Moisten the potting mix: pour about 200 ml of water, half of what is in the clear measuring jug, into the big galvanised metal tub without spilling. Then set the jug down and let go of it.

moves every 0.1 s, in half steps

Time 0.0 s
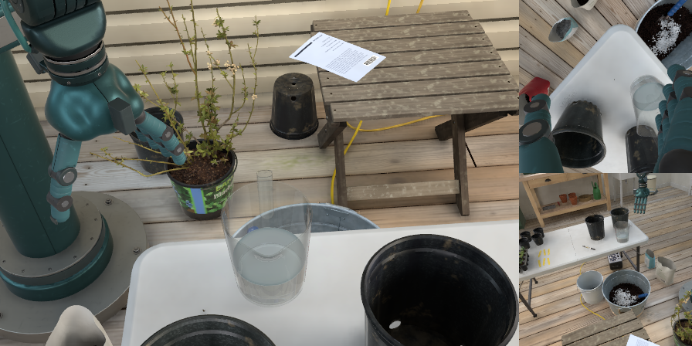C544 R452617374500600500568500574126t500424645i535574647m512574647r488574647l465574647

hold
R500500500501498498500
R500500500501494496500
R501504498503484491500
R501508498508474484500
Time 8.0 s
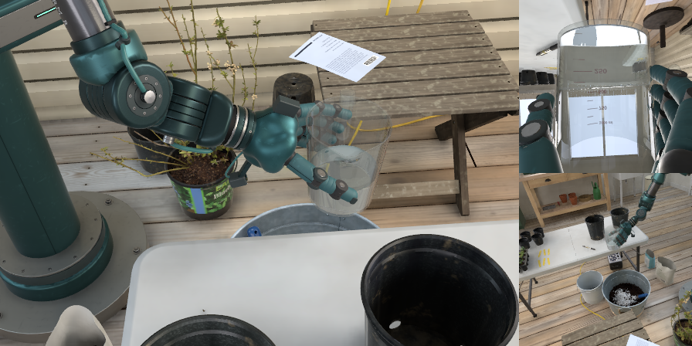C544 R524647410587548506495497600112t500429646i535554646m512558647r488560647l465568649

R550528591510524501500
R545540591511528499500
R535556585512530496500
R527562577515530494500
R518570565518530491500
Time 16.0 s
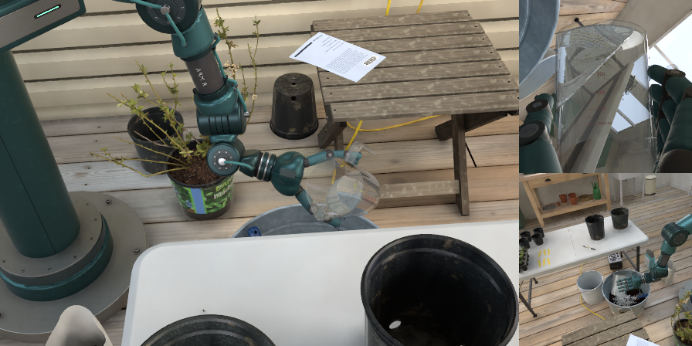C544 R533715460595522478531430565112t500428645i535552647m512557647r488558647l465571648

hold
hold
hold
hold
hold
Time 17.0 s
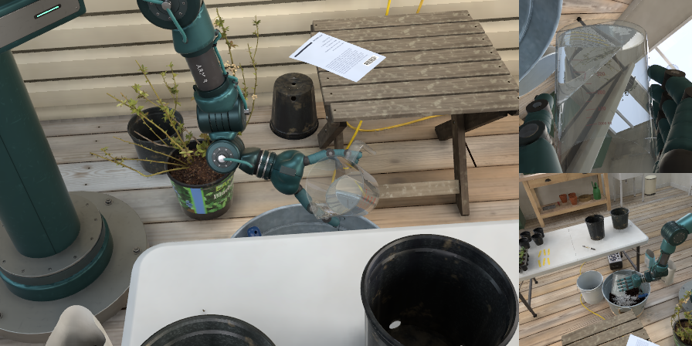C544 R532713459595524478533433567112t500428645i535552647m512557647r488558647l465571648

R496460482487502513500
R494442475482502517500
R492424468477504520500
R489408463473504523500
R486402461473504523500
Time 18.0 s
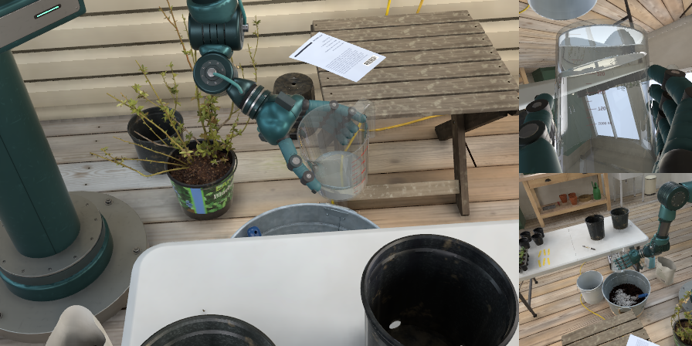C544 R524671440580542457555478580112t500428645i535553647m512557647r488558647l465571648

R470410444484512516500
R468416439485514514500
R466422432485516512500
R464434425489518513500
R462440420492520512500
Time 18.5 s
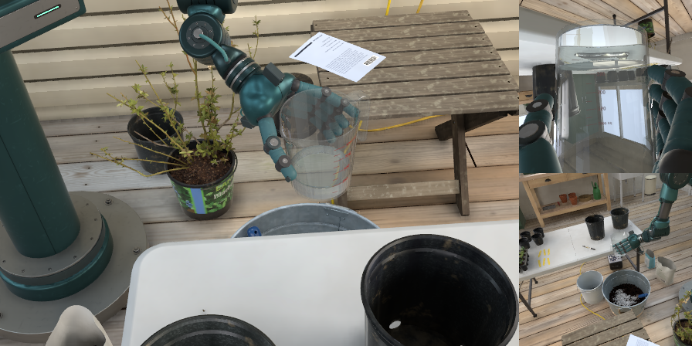C544 R515651422568546442567494574112t500428645i535553647m512557647r488558647l465571648

R462454413493522508500
R461468409494522506500
R460484404496522505500
R458498404497522503500
R460512404499522502500t500522506l500501499
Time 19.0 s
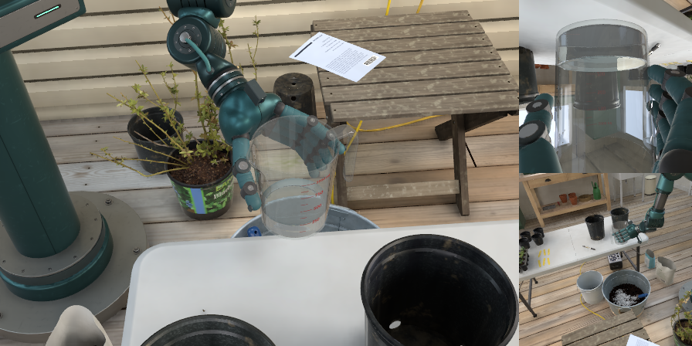C544 R504646398553547429580501560112t500428645i535553647m512557647r488558647l465571648

R461524409499522502500
R465532423500518500500
R470536439501514498500t500521506i500487501m500485501r500486501l500490503
R479534455501510498500
R486528472
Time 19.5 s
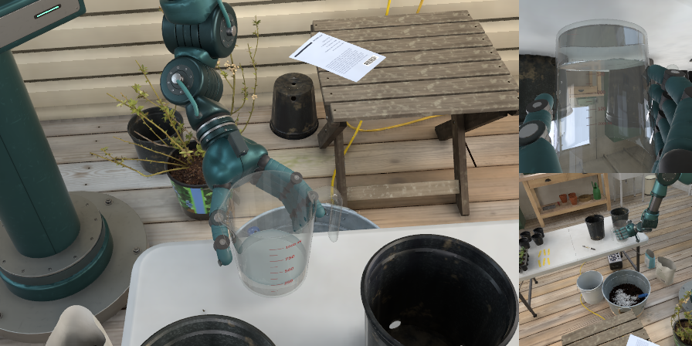C544 R496655380543547423587500549112t500427645i535553647m512557647r488558647l465565649

R492522487500502500500i500486501m500484501r500485501l500499501
R496514494500502500500
R499506497
hold
hold
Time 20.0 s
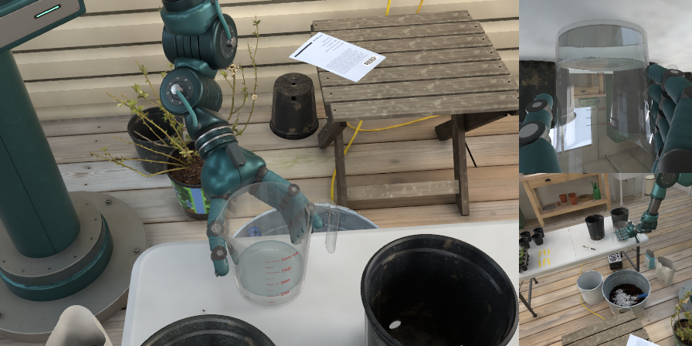C544 R496658379543547423588500548112t500427645i535552647m512556647r488558647l465567649

R500502500t500511504i500493501m500492501r500493501l500498501
Rt500501500i500499500m500500501r500500501l500499500
Rt500499500i500501500m500501500r500501500l500501500
hold
Rt500500501i500501500m500501500r500501500
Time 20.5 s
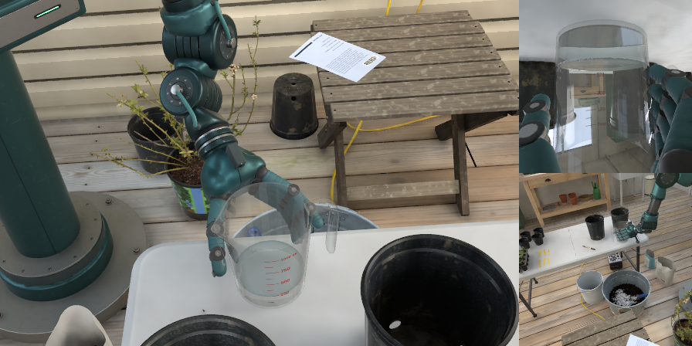C544 R496658379543547423588500548117t500424644i535554647m512558647r488560647l465569649

Rt500500501i500501500
Ri500505500m500505500r500505500
Ri500511500m500510500r500509500l500502500
Rt500502501i500514500m500511500r500511500l500504499
Ri500513499m500510499r500509499l500504498
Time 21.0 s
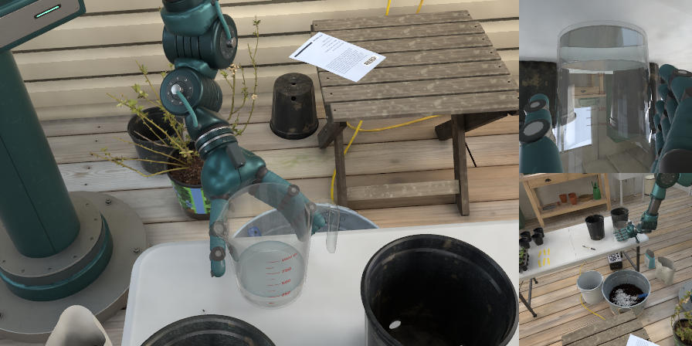C544 R496658379542547423588500548126t500422644i535567648m512570647r488571647l465573648

Rt500503501l500503498
Ri500505499
R497500503r500501500
R495498509m500501500l500499500
R489498521l500499500
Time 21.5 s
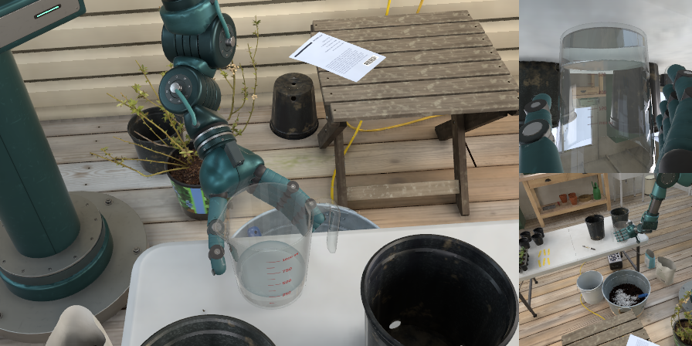C544 R495658380542547423588500548126t500425645i535574646m512574646r488574646l465574646

R482496536t500499499
R473494550
R468492559
R466488564
R464478568t500499500
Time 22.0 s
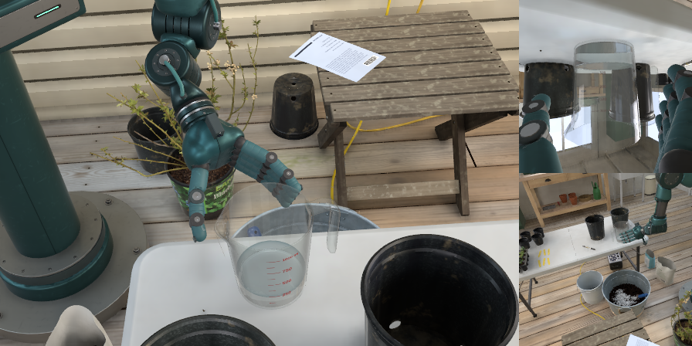C544 R487655395543547423588500548126t500424644i535574646m512574646r488574647l465573646

R466472563
R471470554
R479476537
R485484525
R492492512
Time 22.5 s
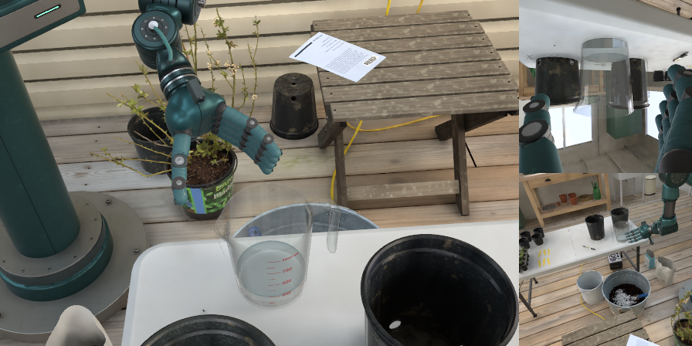C544 R481649405543547423588500548126t500424644i535574646m512574646r488574647l465573646

hold
R502500501
R502500501
hold
hold
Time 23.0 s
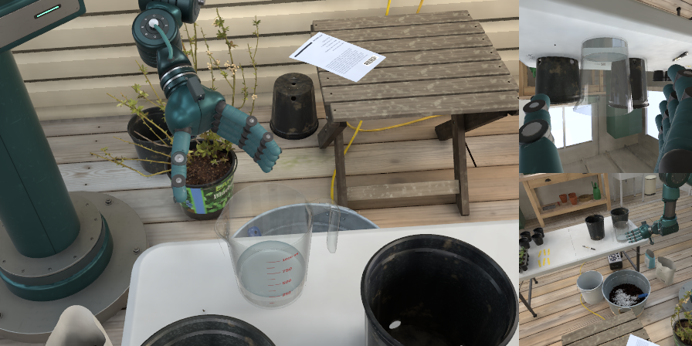C544 R481649406542547423588500548126t500424644i535574646m512574646r488574647l465573646

hold
hold
hold
hold
hold
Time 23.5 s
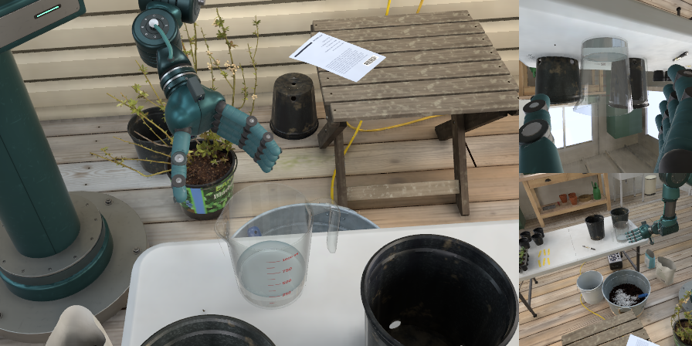C544 R481649406542547423588500548126t500424644i535574646m512574646r488574647l465573646

hold
hold
hold
hold
hold
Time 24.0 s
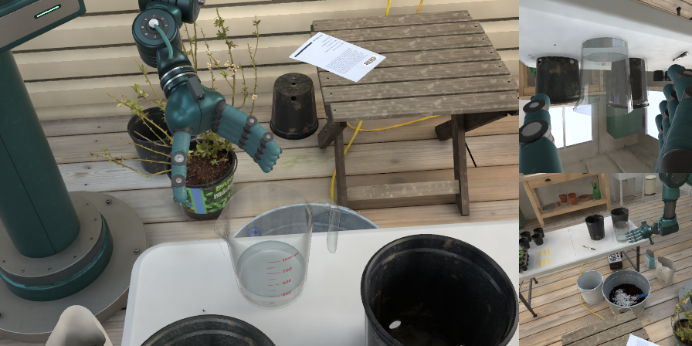C544 R481649406542547423588500548126t500424644i535574646m512574646r488574647l465573646

done
